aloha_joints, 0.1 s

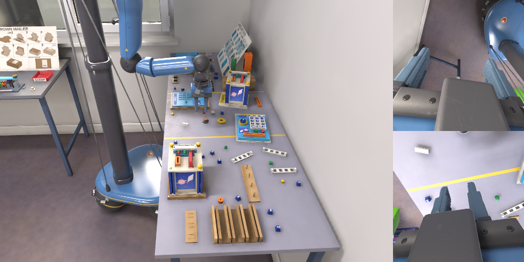R joints 29 -16 116 -1 -100 -103, 304 -345 131, 0 -1 -100, 96 -28 0, 32. L joints 90 -8 121 0 -113 -90, 80 509 194, 0 0 -100, 0 -100 0, 94. Torso joints 815. Base. Camera -50 -1412 846, 24 76 -60, 95 -30 0
[1.572, -0.141, 2.108, 0.001, -1.964, -1.571, 1.00, 0.513, -0.271, 2.025, -0.010, -1.751, -1.802, 0.34, 0.815, 0.000, 0.000, 0.000]

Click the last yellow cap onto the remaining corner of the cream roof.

[1.575, -0.140, 2.107, 0.002, -1.964, -1.574, 1.00, 0.315, -0.365, 2.030, -0.002, -1.660, -1.602, 0.34, 0.815, 0.000, 0.000, 0.000]
